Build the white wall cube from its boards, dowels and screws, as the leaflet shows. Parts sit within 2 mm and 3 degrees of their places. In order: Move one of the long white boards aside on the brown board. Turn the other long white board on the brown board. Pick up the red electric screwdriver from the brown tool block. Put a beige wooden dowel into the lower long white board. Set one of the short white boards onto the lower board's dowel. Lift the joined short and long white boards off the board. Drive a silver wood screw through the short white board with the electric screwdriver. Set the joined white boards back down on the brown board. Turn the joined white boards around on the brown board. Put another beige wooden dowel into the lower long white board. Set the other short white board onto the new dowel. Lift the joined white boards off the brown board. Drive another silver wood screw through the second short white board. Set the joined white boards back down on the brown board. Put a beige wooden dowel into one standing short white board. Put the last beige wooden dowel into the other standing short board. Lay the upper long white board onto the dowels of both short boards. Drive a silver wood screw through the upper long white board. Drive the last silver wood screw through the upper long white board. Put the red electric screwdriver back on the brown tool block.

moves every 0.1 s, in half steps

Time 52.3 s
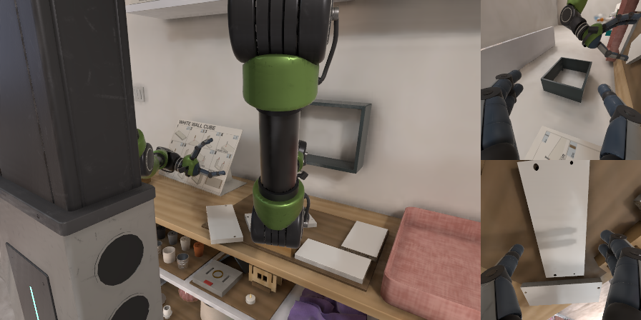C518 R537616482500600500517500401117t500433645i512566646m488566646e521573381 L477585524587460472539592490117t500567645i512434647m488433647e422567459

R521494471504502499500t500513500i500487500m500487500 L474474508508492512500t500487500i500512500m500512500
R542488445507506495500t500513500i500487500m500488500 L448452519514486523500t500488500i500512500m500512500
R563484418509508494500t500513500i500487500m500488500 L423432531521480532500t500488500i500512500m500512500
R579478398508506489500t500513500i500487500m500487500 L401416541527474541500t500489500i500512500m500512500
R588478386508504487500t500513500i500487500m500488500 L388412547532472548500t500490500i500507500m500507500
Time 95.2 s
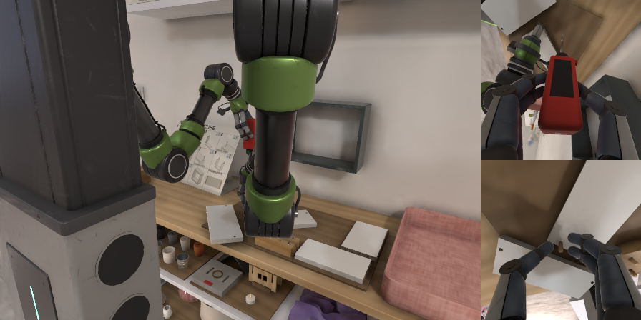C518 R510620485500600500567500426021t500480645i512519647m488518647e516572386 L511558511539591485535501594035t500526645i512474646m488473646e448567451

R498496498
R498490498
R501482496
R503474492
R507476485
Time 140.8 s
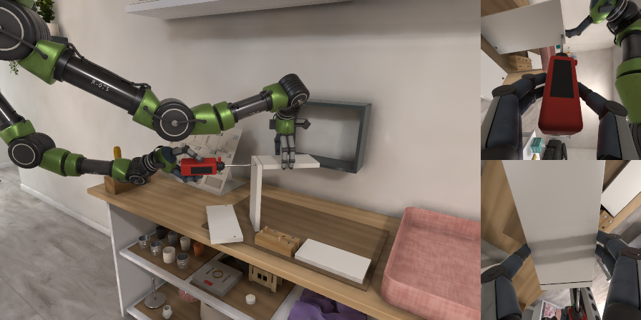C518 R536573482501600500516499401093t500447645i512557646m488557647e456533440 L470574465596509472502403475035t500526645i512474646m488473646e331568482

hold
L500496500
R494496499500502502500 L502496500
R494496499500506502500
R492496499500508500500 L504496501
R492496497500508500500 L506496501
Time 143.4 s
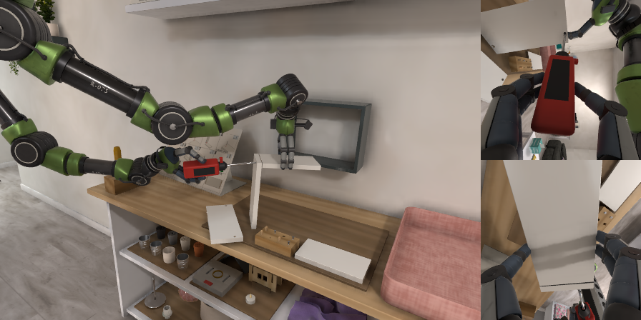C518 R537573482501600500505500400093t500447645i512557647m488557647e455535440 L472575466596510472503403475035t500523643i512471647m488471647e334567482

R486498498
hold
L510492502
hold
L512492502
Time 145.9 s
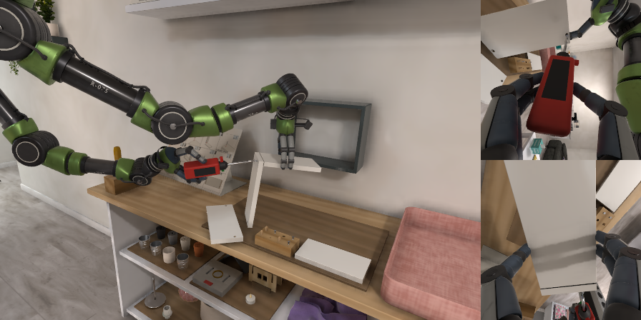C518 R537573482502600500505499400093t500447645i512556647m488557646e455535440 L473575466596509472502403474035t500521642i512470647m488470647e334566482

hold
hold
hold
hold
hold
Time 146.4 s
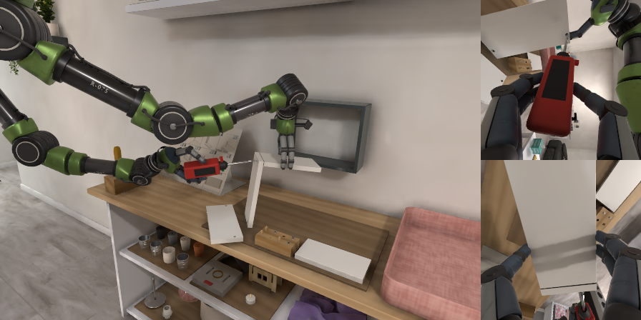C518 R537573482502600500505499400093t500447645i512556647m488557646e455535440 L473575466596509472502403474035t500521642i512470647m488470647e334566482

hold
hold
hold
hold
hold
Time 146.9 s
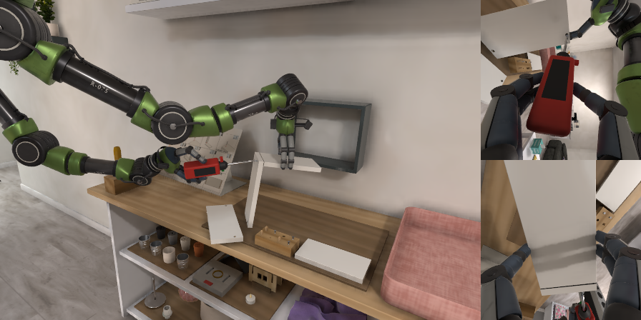C518 R537573482502600500505499400093t500447645i512556647m488557646e455535440 L473575466596509472502403474035t500521642i512470647m488470647e334566482

hold
hold
hold
hold
hold
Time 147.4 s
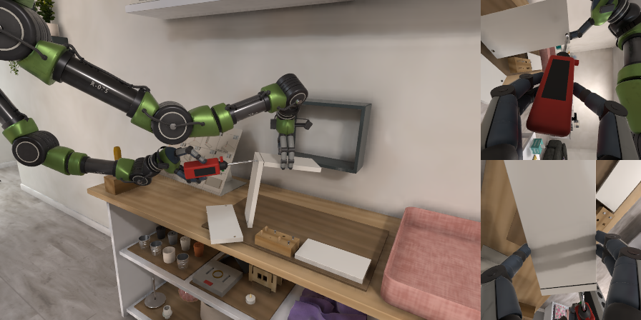C518 R537573482502600500505499400093t500447645i512556647m488557646e455535440 L473575466596509472502403474035t500521642i512470647m488470647e334566482

hold
hold
hold
hold
hold
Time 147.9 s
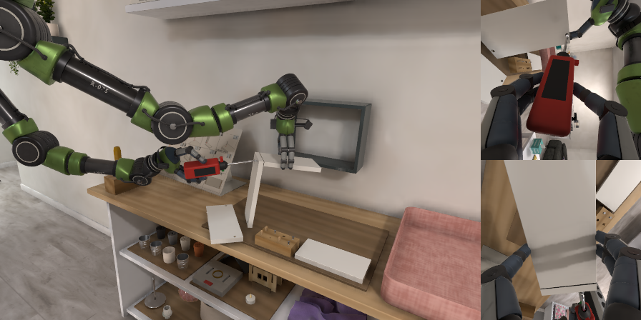C518 R537573482502600500505499400093t500447645i512556647m488557646e455535440 L473575466596509472502403474035t500521642i512470647m488469647e334566482

hold
hold
hold
hold
hold
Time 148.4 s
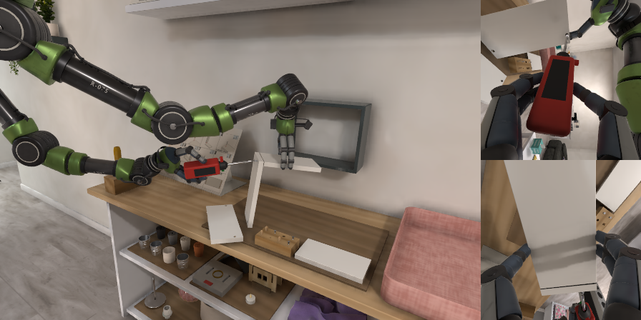C518 R537573482502600500505499400093t500447645i512556647m488557646e455535440 L473575466596509472502403474035t500521642i512470647m488469647e334566482

hold
hold
hold
hold
hold
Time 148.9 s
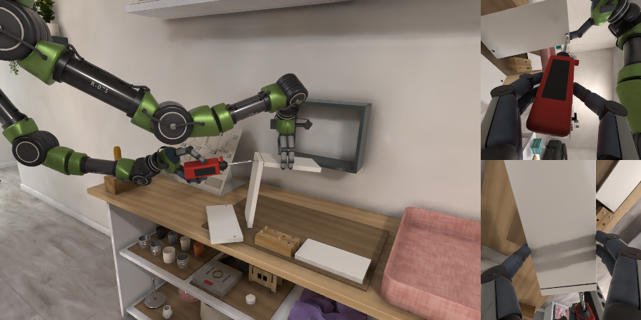C518 R537573482502600500505499400093t500447645i512556647m488557646e455535440 L473575466596509472502403474035t500521642i512470647m488469647e334566482

hold
hold
hold
hold
hold
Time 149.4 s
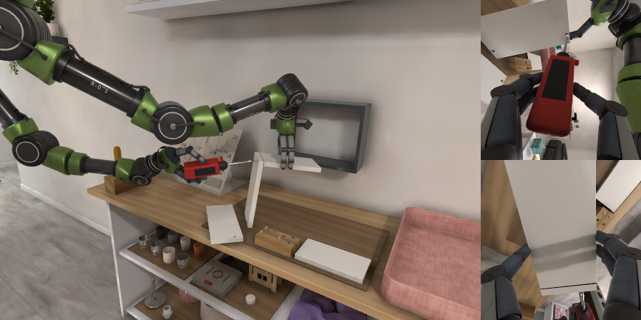C518 R537573482502600500505499400093t500447645i512556647m488557646e455535440 L473575466596509472502403474035t500521642i512470647m488469647e334566482

hold
hold
hold
hold
hold
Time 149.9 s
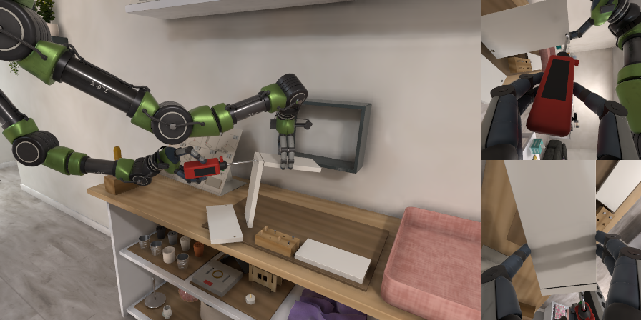C518 R537573482502600500505499400093t500447645i512556647m488557646e455535440 L473575466596509472502403474035t500521642i512470647m488469647e334566482

hold
hold
hold
hold
hold
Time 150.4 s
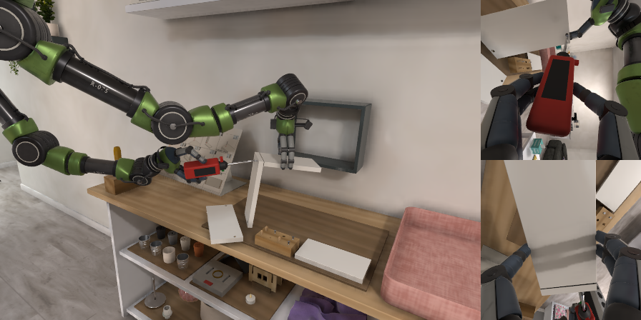C518 R537573482502600500505499400093t500447645i512556647m488557646e455535440 L473575466596509472502403474035t500521642i512470647m488469647e334566482

hold
hold
hold
hold
hold
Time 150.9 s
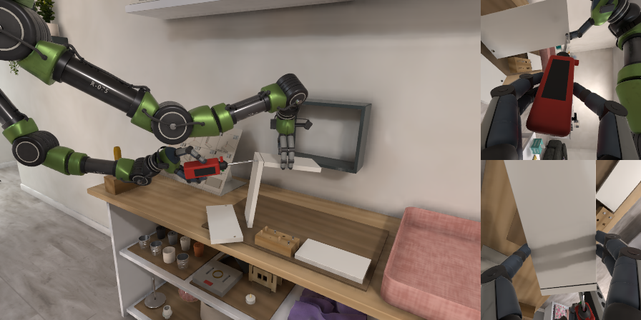C518 R537573482502600500505499400093t500447645i512556647m488557646e455535440 L473575466596509472502403474035t500521642i512470647m488469647e334566482

hold
hold
hold
hold
hold
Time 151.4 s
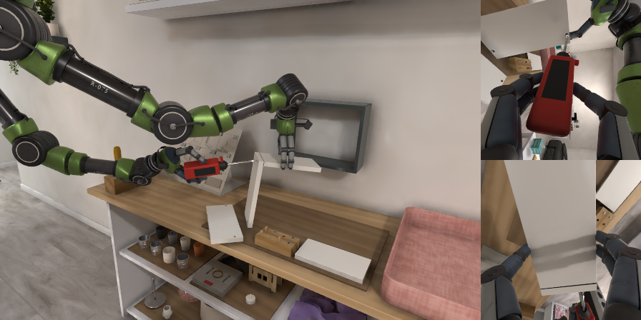C518 R537573482502600500505499400093t500447645i512556647m488557646e455535440 L473575466596509472502403474035t500521642i512470647m488469647e334566482

hold
hold
hold
hold
L508492501
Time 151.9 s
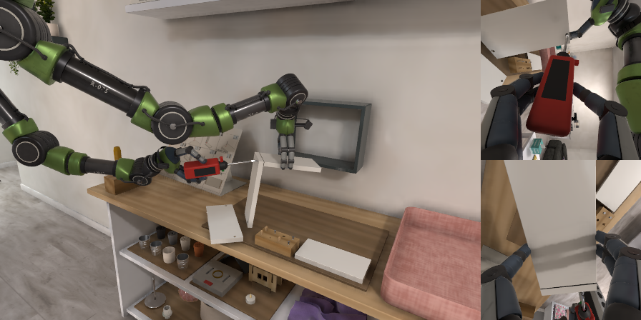C518 R537573482502600500505499400093t500447645i512556647m488557646e455535440 L473575466596509472502403474035t500521642i512470647m488469647e334566482

R486498499500504500500 L508490501
R486498499500504498500 L508488501
R484498499501502496500 L508488501
R484498499501502494500 L506486501
R484498499501502494500 L506486501
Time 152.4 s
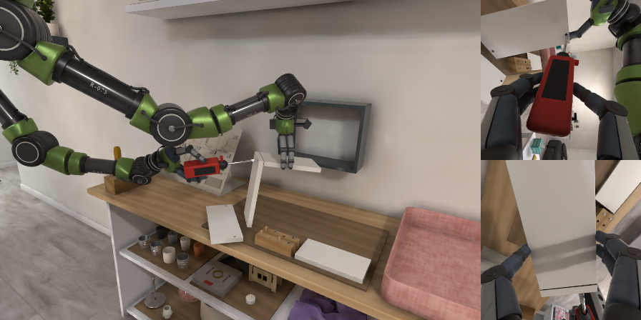C518 R537573482504600500505500400093t500447645i512556647m488557646e454536440 L473574466596510472502403474035t500521642i512470647m488469647e334566482

R486498499501504494500 L506486501
R486498499501504494500 L506486499
R486498499501504492500 L506486499
R486498499501504492500 L504486499
R486498499501504492500 L504486501
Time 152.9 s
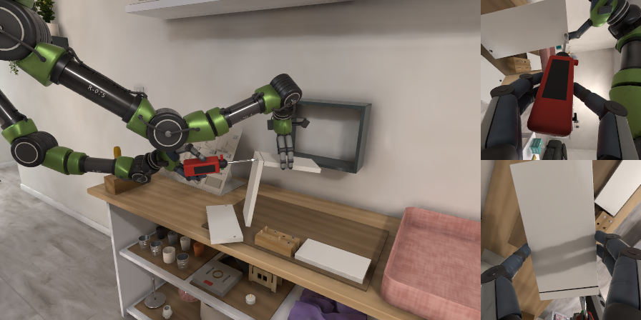C518 R536573482510600501505500400093t500447645i512556647m488557646e452540439 L472573466596510472503403474035t500521642i512470647m488470647e333567482

R486498499501504494500 L504486501
R486498499501502492500
R486500498501502492500
R486498498501502492500
R488498498501504492500
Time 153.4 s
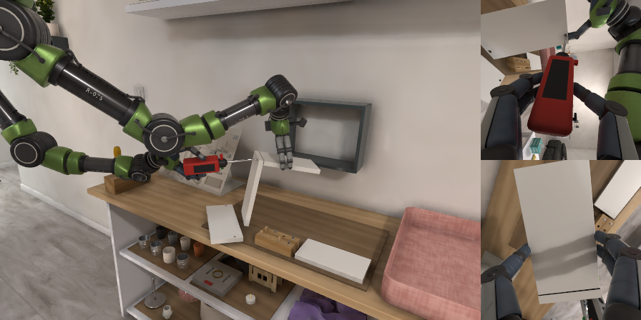C518 R536573482515599502505501400093t500447645i512556647m488557646e449543439 L472572466595510472503403475035t500521642i512470647m488470647e333567482

hold
R488498500501502496500
hold
R488498500500502498500
hold
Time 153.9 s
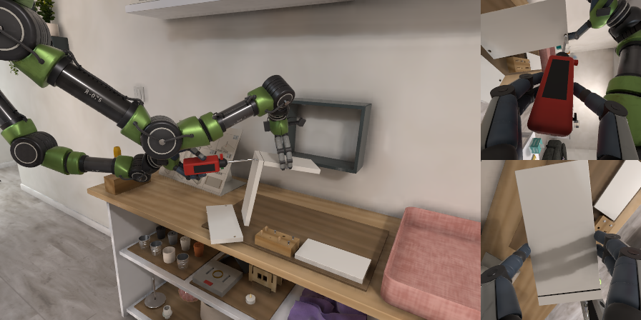C518 R536573482517598502505501400093t500447645i512556647m488557646e448544438 L472572466595510472503403475035t500521642i512470647m488470647e333567482

hold
hold
hold
hold
hold
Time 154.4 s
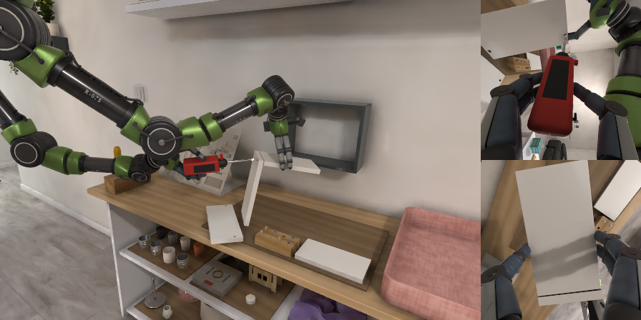C518 R536573482518598502505501400093t500447645i512556647m488557646e448545438 L472572466595510472503403475035t500521642i512470647m488470647e333567482

hold
hold
hold
hold
hold
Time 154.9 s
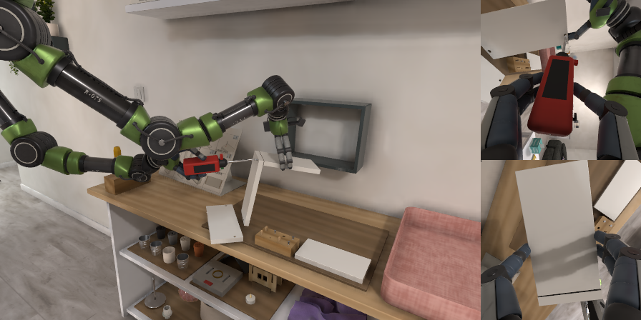C518 R536573482518598502505501400093t500447645i512556647m488557646e448545438 L472572466595510472503403475035t500521642i512470647m488470647e333567482

hold
hold
hold
hold
R490496500502502502500 L506492501500500500500
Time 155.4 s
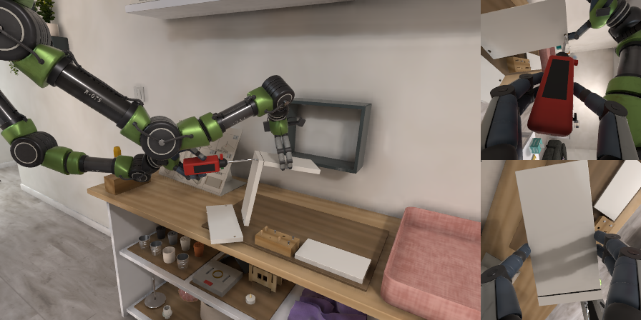C518 R536573482518598502505501400093t500447645i512556647m488557646e448545438 L472572466595510472503403475035t500521642i512470647m488470647e333567482

R490498500501502504500
R490498500499502506500 L506490501500500502500
R490498498499502508500 L506490501501500504500
R488496498499502508500 L506490501501500504500
R488496498499502508500 L506492501499498504500
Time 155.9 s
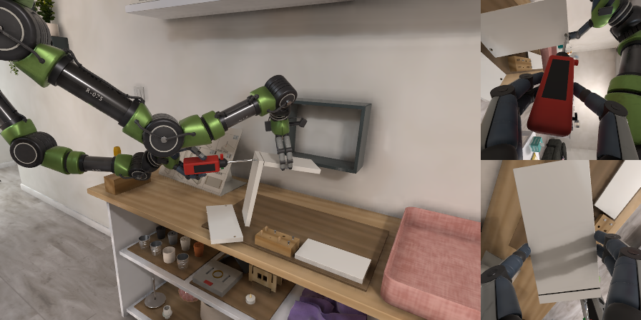C518 R536573482514599502505501400093t500447645i512556647m488557646e450543439 L472572466595513472506403475035t500521642i512470647m488469647e333567482

R488496500499502508500 L506492501499498504500
R490496500499504508500 L506494501499500506500
R490498500499504508500 L506492501499500506500
R490498498499502508500 L506492501499500506500
R490498498499502508500
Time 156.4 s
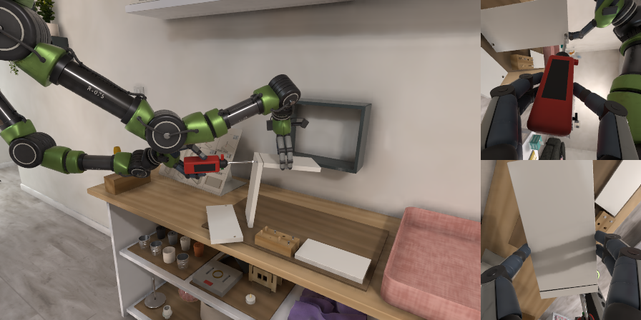C518 R536573482510600501504501400093t500447645i512556647m488557646e451540439 L473572466595517472510403476035t500521642i512469647m488470647e332567482

R490496498499502508500 L504494501501500504500
R490496498499502508500 L504494501501500504500
R490496498499502508500 L504494501501500506500
R490496498497502508500
R490496498496502509500 L504496501501500504500
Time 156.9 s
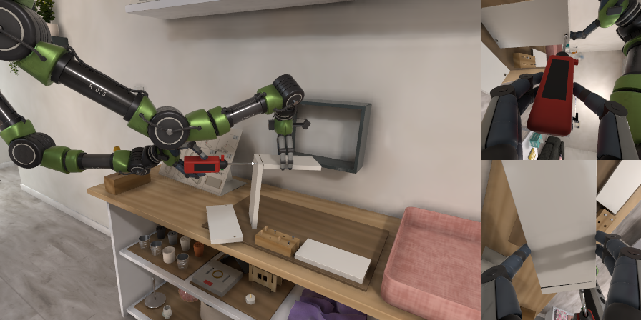C518 R536573482505600501504501400093t500447645i512556647m488557647e453538439 L473572466594520472514404477035t500521642i512469647m488470647e332568482

hold
R490496500499502508500
hold
R488496498499502506500 L504496501
hold
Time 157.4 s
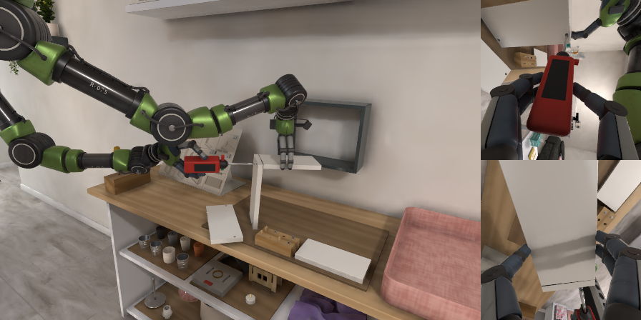C518 R536573482502600501504501400093t500447645i512556647m488557647e455536440 L473572466594521472515404477035t500521642i512469647m488470647e331568482

R488496498497502504500
hold
hold
hold
hold
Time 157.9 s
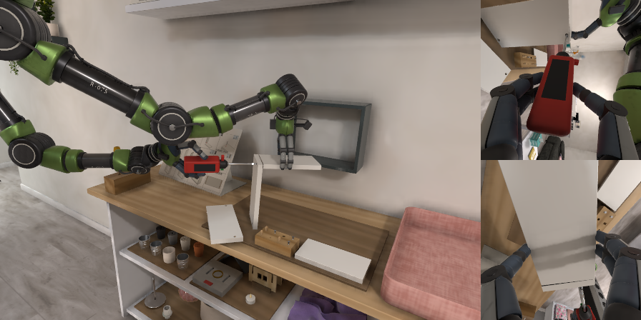C518 R536573482501600500504500400093t500447645i512556647m488557647e455536440 L473572466593521472515404477035t500521642i512469647m488470647e331568482

hold
hold
hold
hold
hold
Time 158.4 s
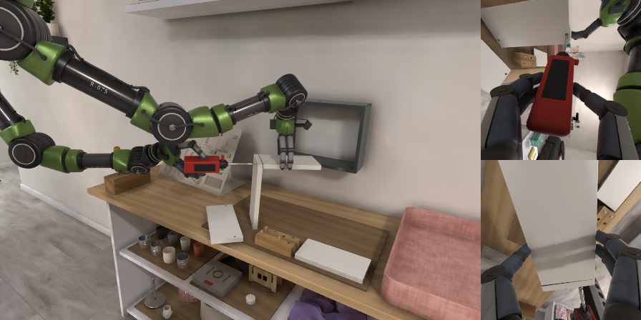C518 R536573482501600500504500400093t500447645i512556647m488557647e455536440 L473572466593521472515404477035t500521642i512469647m488470647e331568482

hold
hold
hold
hold
hold
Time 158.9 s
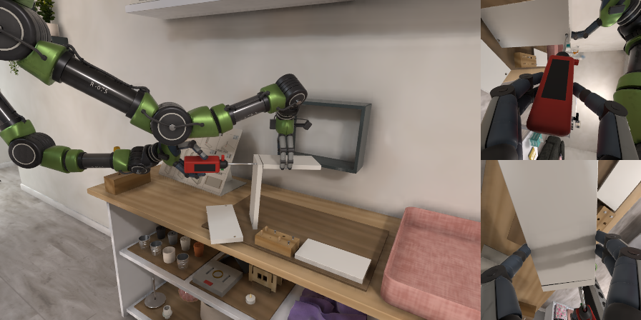C518 R536573482501600500504500400093t500447645i512556647m488557647e455536440 L473572466593521472515404477035t500521642i512469647m488470647e332568482

L504496501502500500500
hold
hold
hold
hold
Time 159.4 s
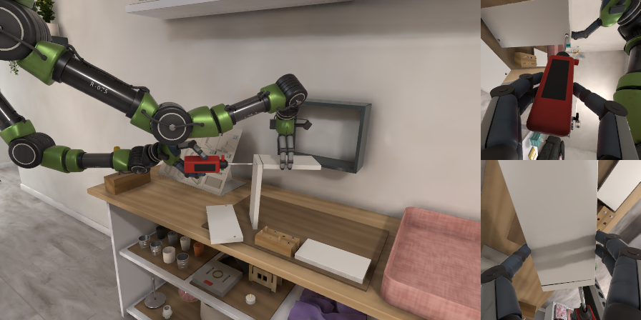C518 R536573482501600500504500400093t500447645i512556647m488557647e455536440 L473572466593522472515404477035t500521642i512469647m488470647e332568482

L506496501
hold
hold
hold
L506496501
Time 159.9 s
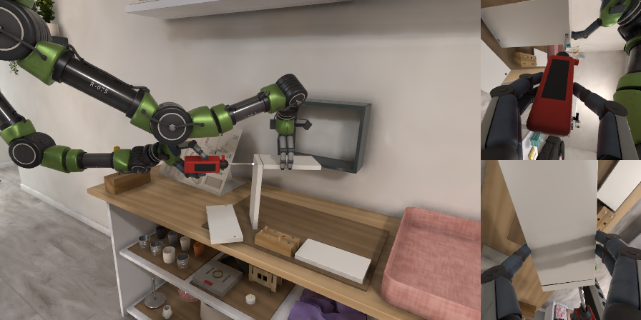C518 R536573482501600500504500400093t500447645i512556647m488557647e455535440 L473572466593522472515404477035t500521642i512469647m488470647e332568482

hold
hold
L506496501
hold
hold
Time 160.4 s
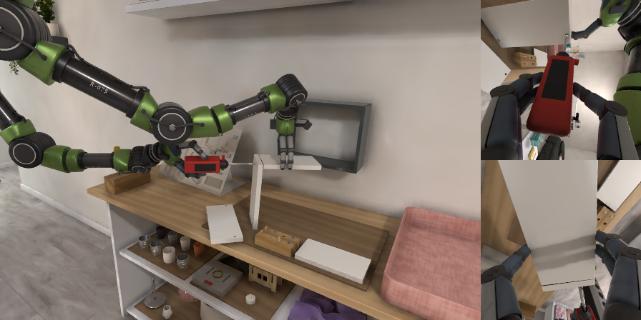C518 R536573482501600500504500400093t500447645i512556647m488557647e455535440 L473572466593522472515404477035t500521642i512469647m488470647e332567482

L508496501
L508496501502500500500
hold
hold
hold
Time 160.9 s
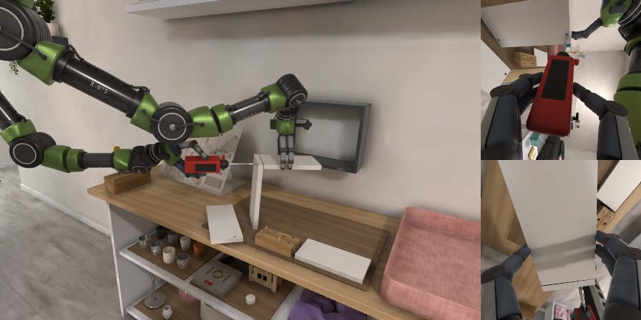C518 R536573482502600500505500400093t500447645i512556647m488557647e455535440 L474572466593522471516404477035t500521642i512469647m488470647e332567482

L508496501502498500500
hold
hold
hold
hold
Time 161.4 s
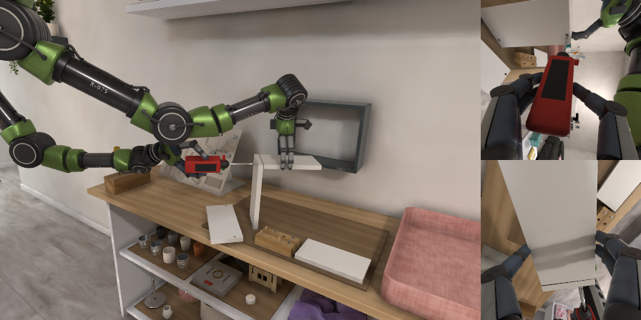C518 R536573482502600500505500400093t500447645i512556647m488557647e455535440 L474572466593522472516404478035t500521642i512469647m488469647e332567482

hold
hold
hold
hold
hold
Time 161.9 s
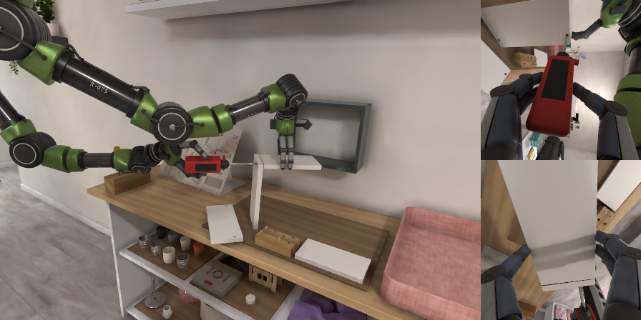C518 R536573482502600500505500400093t500447645i512556647m488557647e455535440 L474572466593522472516404478035t500521642i512469647m488470647e332567482

hold
hold
hold
hold
hold
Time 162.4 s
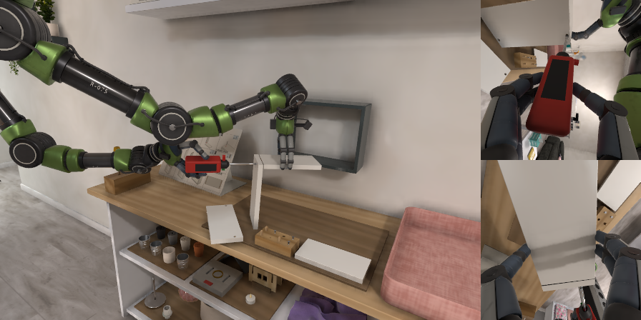C518 R536573482501600500504500400093t500447645i512556647m488557647e455535440 L474572466593522472516404478035t500521642i512469647m488470647e332567482

hold
L508496503
hold
hold
L508496501
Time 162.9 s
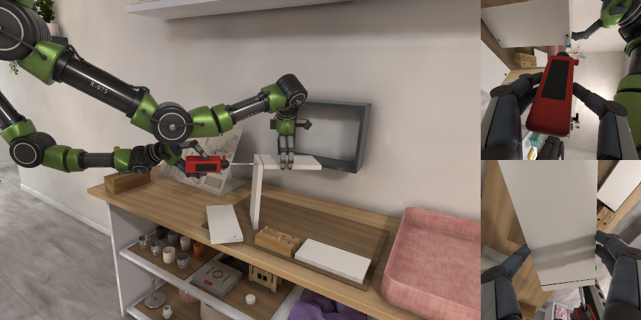C518 R536573482502600500504500400093t500447645i512556647m488557647e455535440 L474572466593522472516404478035t500521642i512469647m488470647e332567482

hold
L508496501
L508496501504500501500
hold
hold
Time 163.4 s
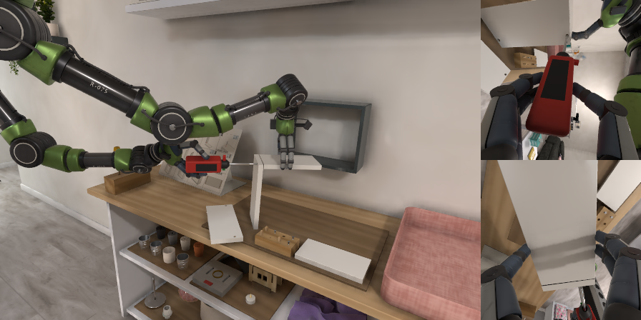C518 R536573482502600501505500400093t500447645i512556647m488557647e455535440 L474572466593522472516404477035t500521642i512469647m488469647e333567482

hold
L510496502502500500500
hold
R488498498
hold
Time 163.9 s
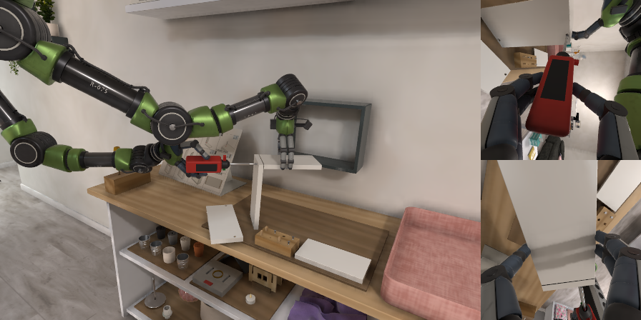C518 R537573482502600501505500400093t500447645i512556647m488557647e455535440 L474572466593523471516404477035t500521642i512469647m488469647e333567482

L508496503
hold
L508496503
hold
hold
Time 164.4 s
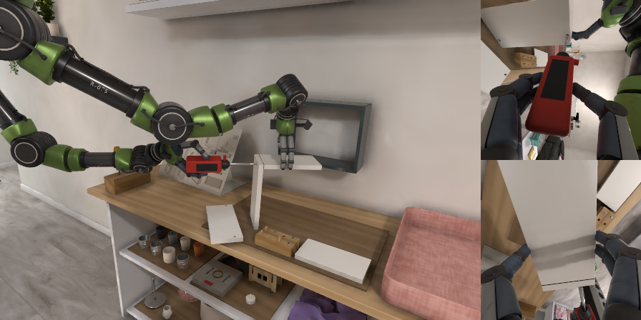C518 R537573482502600501505501400093t500447645i512556647m488557647e455535440 L475572466593523471516404477035t500521642i512469647m488469647e333567482

L508496501
hold
hold
hold
hold
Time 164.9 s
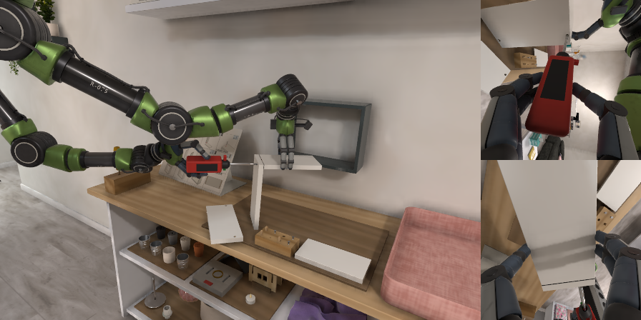C518 R537573482502600501505501400093t500447645i512556647m488557647e455535440 L475572466593523471516404477035t500521642i512469647m488469647e333567482

hold
hold
hold
hold
hold
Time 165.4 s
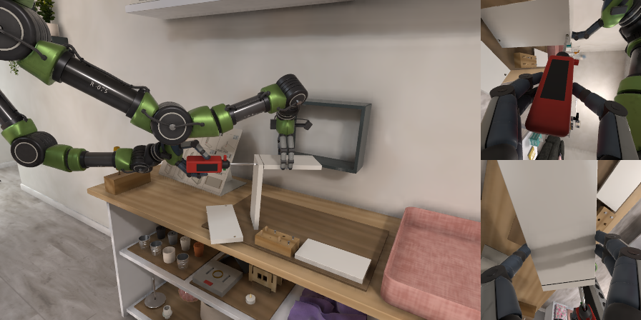C518 R537573482502600501505501400093t500447645i512556647m488557647e455535440 L475572466593523471516404477035t500521642i512469647m488469647e333567482

hold
hold
hold
hold
L508496501
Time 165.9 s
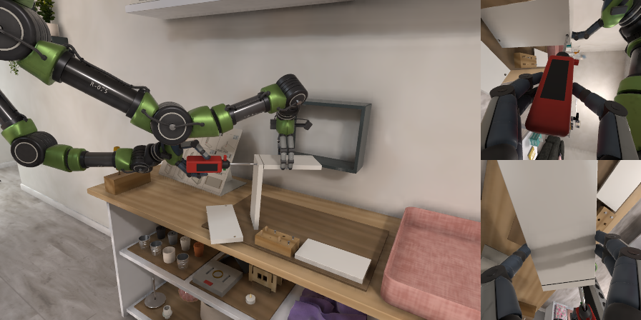C518 R537573482502600501505501400093t500447645i512556647m488557647e455535440 L475572466593523471516404478035t500521642i512469647m488469647e333567482

hold
hold
hold
L508496503
L509496504
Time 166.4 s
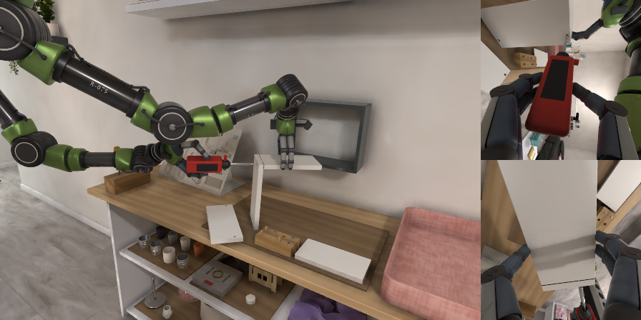C518 R537573482502600501505501400093t500447645i512556647m488557647e455535440 L475572466593523471516404478035t500521642i512469647m488469647e334567482

hold
hold
L510496502504498501500
hold
hold
